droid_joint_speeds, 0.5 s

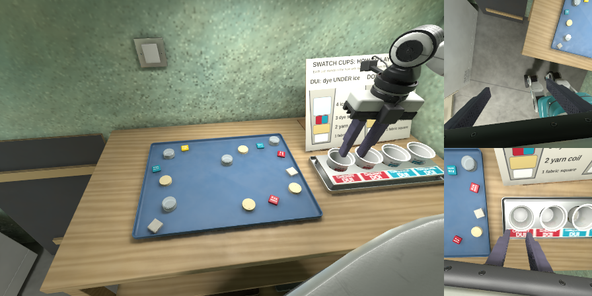R joints 71 100 -66 109 94 -94 40, 318 -525 122, 0 -2 -100, -51 -86 1, 36. L joints -8 140 42 92 -36 106 -145, 342 278 426, 0 0 -100, 0 -100 0, 128. Torso joints 377. Base. Head -28 43. Camera 143 -39 492, 65 -34 -68, -47 -88 0

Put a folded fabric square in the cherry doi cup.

[-0.04, -0.56, 0.12, 0.43, -0.09, -0.13, 1.26, 0.72, 0.00, 0.00, 0.00, 0.00, 0.00, 0.00, 0.00, 0.00, 0.000, 0.000, 0.000, 0.000, 0.00, 0.00]
